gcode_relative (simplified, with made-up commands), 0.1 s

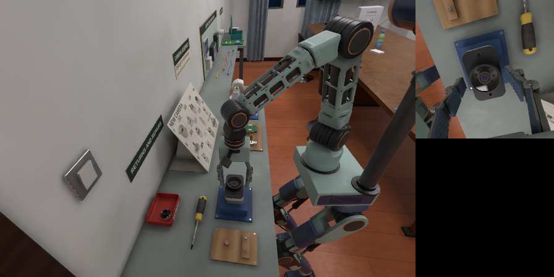R 398 143 135, -1 0 -100, 99 -12 -1, 78. Base. Camera 438 657 731, 7 -79 -61, -100 -3 -7

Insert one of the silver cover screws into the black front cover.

G91 G1 X0.0 Y0.0 Z5.0
